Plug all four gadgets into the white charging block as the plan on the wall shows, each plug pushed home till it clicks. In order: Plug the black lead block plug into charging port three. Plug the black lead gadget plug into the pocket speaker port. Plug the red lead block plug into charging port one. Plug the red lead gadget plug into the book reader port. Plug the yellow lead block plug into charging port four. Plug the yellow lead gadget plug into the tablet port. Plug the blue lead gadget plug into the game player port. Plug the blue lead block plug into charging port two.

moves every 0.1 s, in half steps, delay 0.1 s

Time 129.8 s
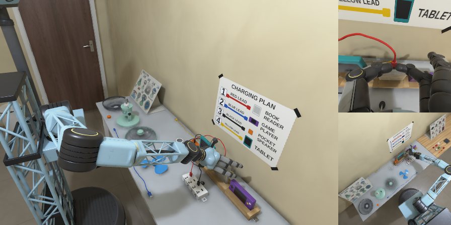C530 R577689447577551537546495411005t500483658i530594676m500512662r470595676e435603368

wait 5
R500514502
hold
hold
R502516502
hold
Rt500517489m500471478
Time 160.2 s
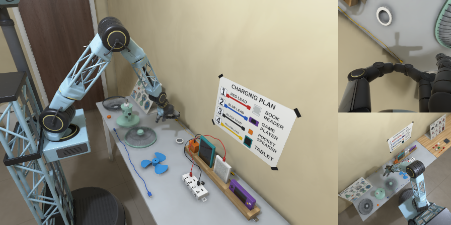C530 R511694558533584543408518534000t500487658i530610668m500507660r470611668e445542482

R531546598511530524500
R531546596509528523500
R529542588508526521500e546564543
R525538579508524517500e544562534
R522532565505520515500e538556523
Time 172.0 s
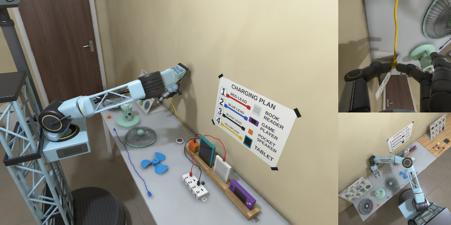C530 R499670602464590526423488438009t500481658i530599675m500513661r470597675e480592478

R484404510495492495500m500477485r500502499e478450521
R484404512495492495500t500516490m500476484
R484406512495492495500m500475484
R486408511497492495500m500475483
R486408511497492495500t500517489m500474482r500499500
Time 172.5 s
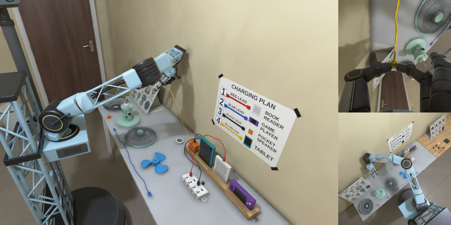C530 R495644605467592520427489433009t500481658i530599675m500513661r470599674e474579484

R484410512497492495500t500516490i500499500m500475484r500498501
R482414512495492495500t500518488i500497501m500473481r500497501
R484414512495492495500t500517489m500474483
R486414511497492495500t500518488i500498501m500473481r500498501
R486416511497492495500t500519488m500472480r500499501
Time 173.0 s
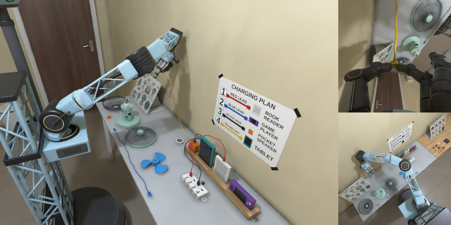C530 R491620608471594515432490428009t500481658i530596675m500513662r470596675e466569492

R486416511497492495500
R486426511495492495500t500517489i500499501m500474482r500498501
R488436509495492495500t500519487m500472480r500499500
R491452506497494497500
R493466504t500517489i500499500m500473482
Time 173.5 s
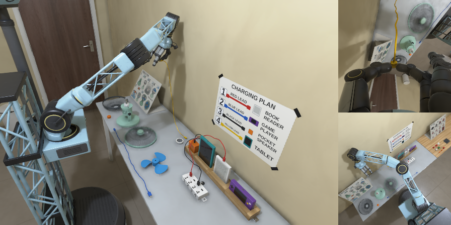C530 R487601610474596510436491423009t500481659i530595677m500513662r470594676e459563501

Rt500516490i500499500m500476484r500499500
R498496500t500512492i500496501m500481488r500496502
Rt500510494m500485492
Ri500499500r500499501
Ri500502499r500502499
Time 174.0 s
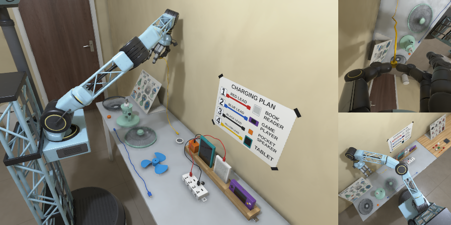C530 R487599611474596510436491423009t500481658i530591677m500513662r470591678e459562502

hold
hold
hold
hold
hold
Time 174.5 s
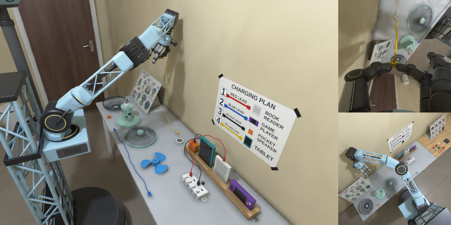C530 R487599611474596510436491423009t500481658i530593677m500513662r470593677e459562502

hold
hold
hold
hold
hold
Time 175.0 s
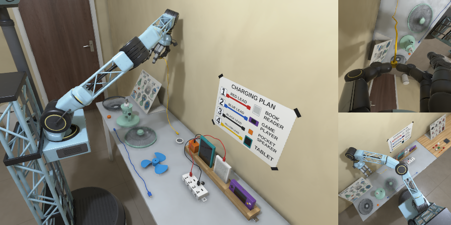C530 R487599611474596510436491423009t500481658i530593677m500513662r470593677e459562502

hold
Re492490502
Re484482503
R498498500500500498500e482480504
R497498497500498498500e485480499
R483500477499492496500e494478473
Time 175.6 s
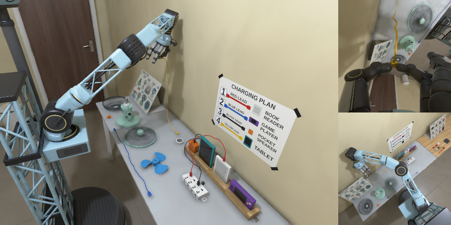C530 R486599611475596510437491423009t500481658i530593677m500513662r470593677e455558502

R466502454498484492500
R451498435496478489500t500510494i500502500m500483490r500501500
R441498425496474489500t500512493m500481488
R438502421494472489500t500513492m500478486
R442502418493472487500t500515490m500476483
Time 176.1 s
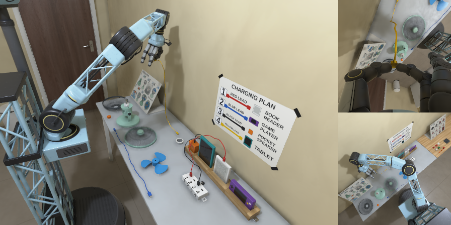C530 R474600593483599502453494412009t500481658i530595676m500513662r470594677e450547483

R447502415493470487500t500517489m500473481
R455502413493468485500t500518488m500471479
R469506413494468483500e465468420
R480508414496470482500e476482417
R492508416496470480500e477488419
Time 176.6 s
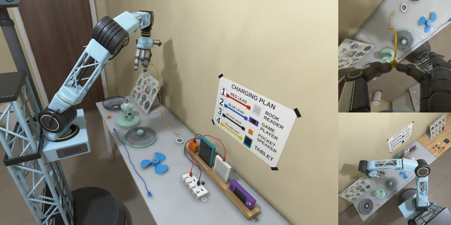C530 R464602570500600496479496402009t500481658i530595676m500513662r470594677e440536460

R501508420495472478500
R509510425497474478500
R515512427497474478500
R523514426497474478500t500517489i500499500m500473481
R525516425499476476500t500518488m500471479
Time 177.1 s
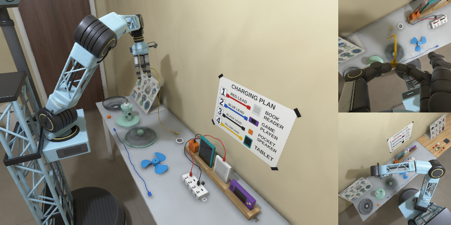C530 R468605549522597497505496400009t500481658i530595677m500513662r470594677e433535438

R529518426502478473500
R537520425502480473500
R543522425504480472500
R549526424506480470500
R555528423507482468500
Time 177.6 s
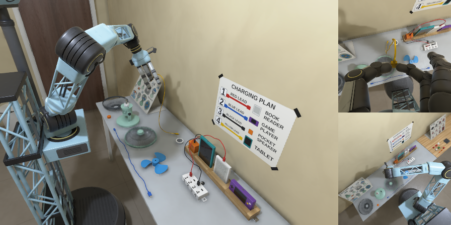C530 R479611529546588508524496403009t500481658i530594677m500513662r470594677e428543410

R560530426509486465500
R563532431511488465500
R565534433511492465500
R568534434511494465500
R567534441513496465500
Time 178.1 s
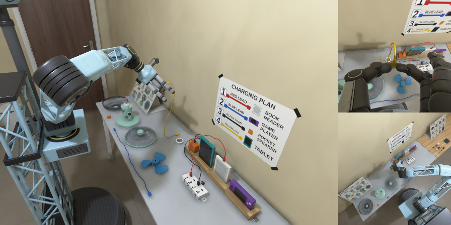C530 R497619511570569521533495406009t500481658i530594677m500513662r470594677e421559385

R568534443513498466500
R568536445514500468500
R566538447514502468500
R562542444514502470500e504602442
R555548443513500473500e488576452
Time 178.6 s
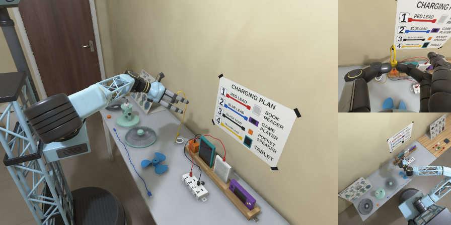C530 R515628496585543529533497406008t500481658i530594677m500513662r470594677e420582368

R550556438511500477500e476550464
R547566433510502479500e476548466
R544574427508502482500e477548468
R537580425507500486500e473542471
R529582424506500491500e471542471
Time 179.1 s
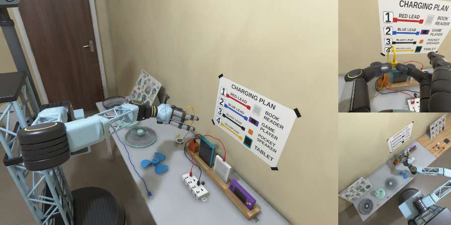C530 R527645478592525532533499406008t500481658i530594677m500513662r470594677e413594359

R523580424503500493500e468566464
R518578421
R514578419498500502500
R507576419497498507500
R501574418496496511500
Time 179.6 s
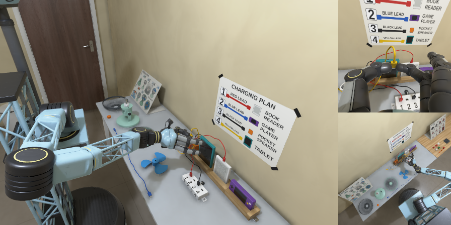C530 R532666457592523533534499406009t500481658i530594677m500513662r470594677e401611349

R496572415493496514500
R493570418491496516500e460460496
R491568418492496520500e478428511
R490570416490494522500e487428515
R502574424490494521500
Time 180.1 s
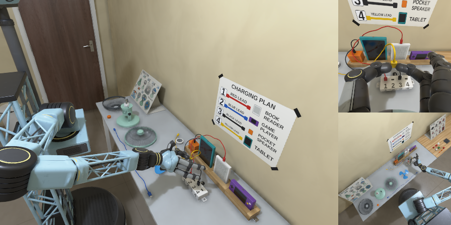C530 R530686435585539535539498408009t500481658i530594677m500513662r470594677e392603348

R519580437492496518500
R541582461494498511500
R561578487
R566568500498500502500
R562552505
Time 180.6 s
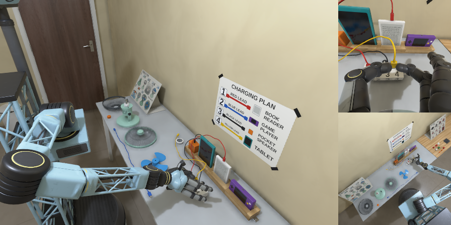C530 R542707425581547536542498409009t500481658i530594677m500513662r470594677e403613349

R548534504
R536522505
R523512503498502500500
Rt500516489m500474481r500499500
Rt500514492i500497501m500477485r500497501
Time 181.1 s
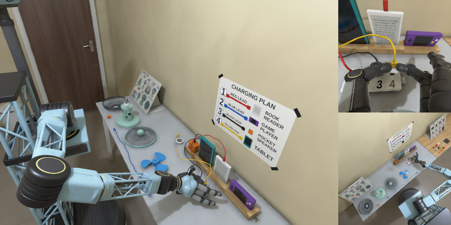C530 R550713426580548535541497409009t500481658i530594677m500513662r470594677e411618351

Rt500510495m500482490
Ri500499500m500483490r500499500
Ri500501500r500501500
Ri500502499r500502499
hold
hold
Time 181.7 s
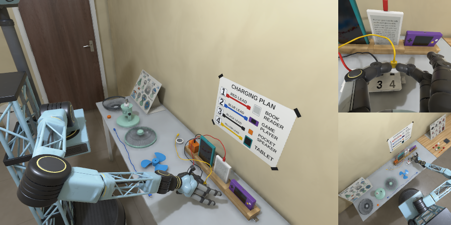C530 R550713426581548535541497409008t500481659i530593677m500513662r470593677e411618352

R496504499498500502500
R491508498
R491510498497498503500
R491510498
R491508498498498502500
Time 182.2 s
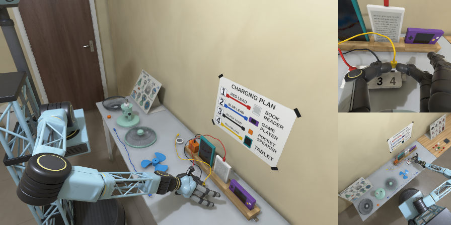C530 R548715426579550534542496409008t500481659i530593676m500513662r470593676e412616352

R491510498498498502500
R496508499498500502500
R500506500
R502504500
R502506500
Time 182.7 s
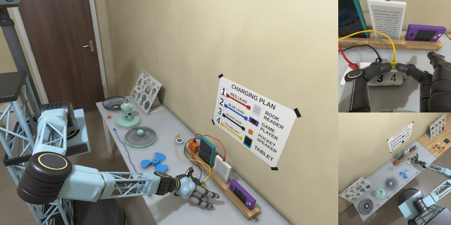C530 R547717425578552534542496409008t500481659i530593676m500513662r470593676e412616352

R502506502
R500504502
R500504500
R500506500
R500508500t500511494i500501500m500482489r500501500
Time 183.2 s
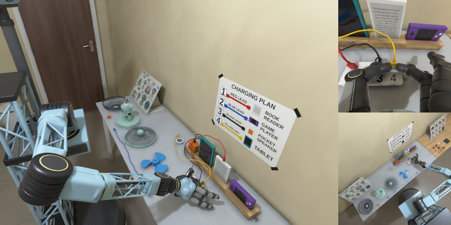C530 R548718425578552535542496410008t500481659i530593676m500513662r470593676e413617352

R500508500t500513493m500479487
R500508500t500515492m500477485
Rt500516490m500474482
Rt500518489m500472480
Rt500519488m500470478
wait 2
R500504500
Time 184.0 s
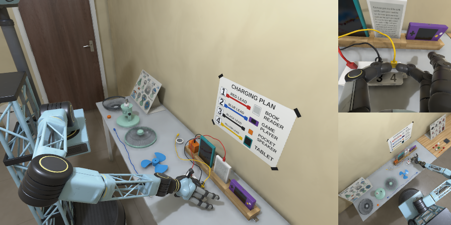C530 R548719425578551535542496410008t500481659i530595676m500513662r470595676e412618352

R500502500
hold
R498500500
hold
hold
R498502498
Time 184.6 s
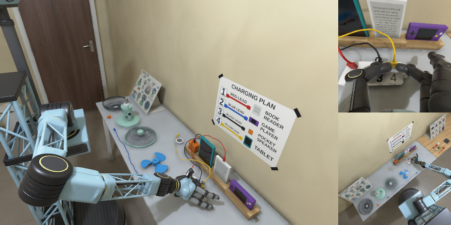C530 R547719425578552534542496409008t500481659i530595676m500513662r470595676e412617352

R498504498
R500506498
R500508500
hold
R498508500
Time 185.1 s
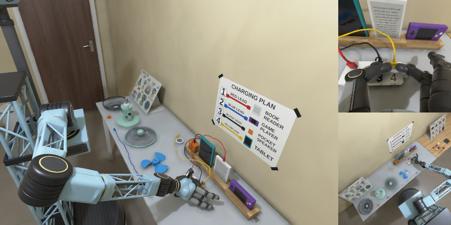C530 R547719425579551535542496409008t500481659i530595676m500513662r470595676e412618352

R498510500
hold
R500510500
R500512500
hold
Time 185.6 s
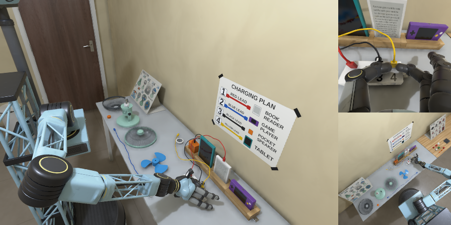C530 R547719425579551534542496409008t500481659i530595676m500513662r470595676e412619352

hold
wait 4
R500512500
hold
R500512500
R500508500
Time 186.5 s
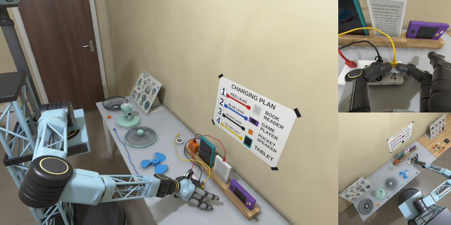C530 R547720425578551535542496409008t500481659i530595676m500513662r470595676e412619352

R500508500
R500510500
hold
R502512500
hold
hold
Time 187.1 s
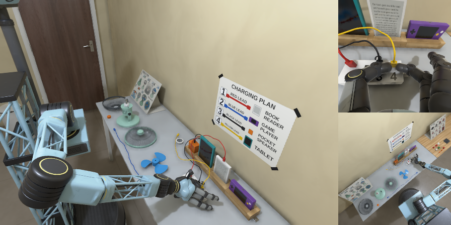C530 R547721425579551535542496409008t500481659i530595676m500513662r470595676e412620352

R502514502
hold
hold
hold
hold
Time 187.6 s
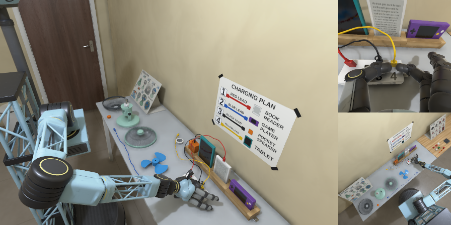C530 R547721425579551534542496409008t500481659i530595676m500513662r470595676e412620352

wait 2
R502506502t500510494m500483490
R502504502t500500499m500499500
Rt500499500m500501500
R502502502t500499500
Rt500498500m500501500
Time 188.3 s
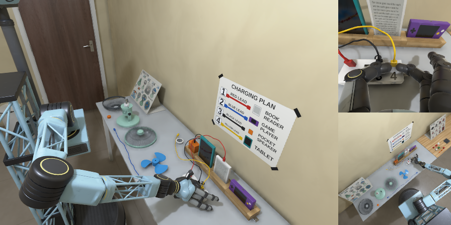C530 R547722425578552534542496409009t500481658i530595676m500513662r470595676e413620352

R500498500m500502500
R493498497t500494501i500502499m500506500r500502499
R482500492t500490501i500515492m500509499r500515492
R459500482t500495500i500517491m500507499r500517491
R440500476t500499499i500516490m500503499r500516490
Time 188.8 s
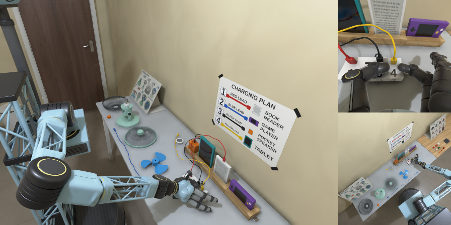C530 R543722423578552534542496409025t500473659i530607670m500521661r470607670e408619350

R432496478t500503499i500515489r500516489
R437494483i500513490m500500499r500513490
R457494489
R474496493i500505496r500503497
Rr500504496
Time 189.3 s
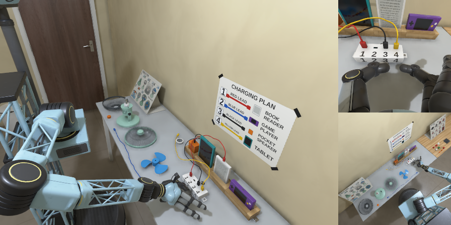C530 R529720419579552534542496409022t500476658i530624658m500522660r470621660e394618346

hold
R500500500
Rr500505496
hold
Rr500502498
hold
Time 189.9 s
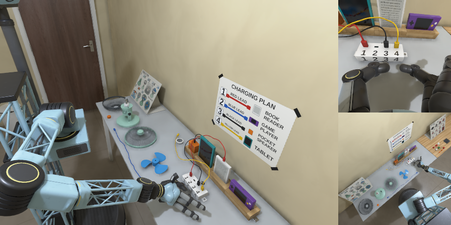C530 R529720419578552534542496409022t500476658i530625657m500522660r470625657e394618346

hold
R511496514500508500500t500503500m500497500
R522490528498516502500t500502499i500499501m500497499r500499501
R531484540498524502500t500506497i500494505m500489495r500495504
R534482544498530502500t500502500i500499500m500498500r500500499
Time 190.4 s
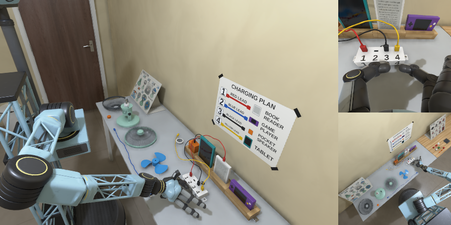C530 R533718423581552526533496406015t500479657i530623658m500517658r470623658e404612350

R534484544498530500500t500503499i500499501m500495499r500499501
R535484542500528498500t500499501i500504497m500503502r500503497
R534488536500524498500m500503502
R536494527500516498500t500499501i500501499
R532500518498508498500
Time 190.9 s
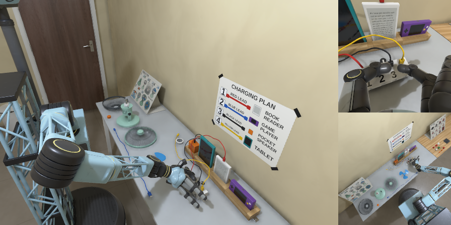C530 R542715433585552507511496401015t500480658i530625657m500518660r470624657e424607360

R524502507500504500500
R515502503500502500500
hold
hold
hold
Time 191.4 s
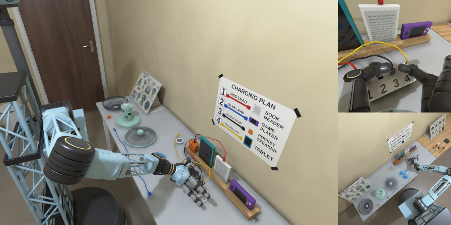C530 R546715434585552506509496400015t500480658i530625657m500518660r470624657e428607362

hold
hold
hold
Rt500504500m500497500
Rt500506500m500495500
Rm500495500
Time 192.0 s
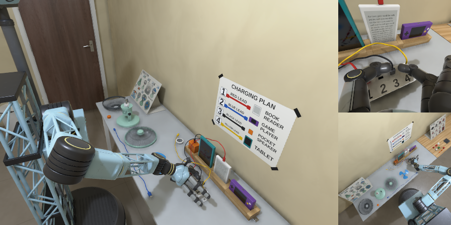C530 R546715434585552506509496400010t500482658i530625657m500516660r470624657e428607362

Rt500504500m500495500
Rt500504500m500495500
Rt500504500m500495500
Rt500504500m500495500
Rt500499499m500494499
Rm500493499
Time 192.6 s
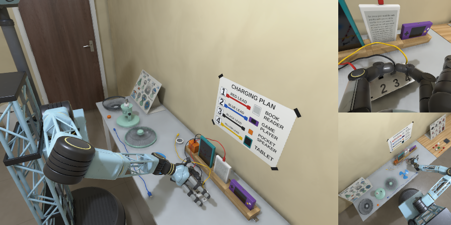C530 R546715434585552506509496400000t500487659i530625657m500510661r470624657e428607362

Rt500503498i500499501m500495497r500500501
Rt500506498i500496504m500495496r500499502
Ri500494505r500495505
R500502500r500494505
R500506500i500497503
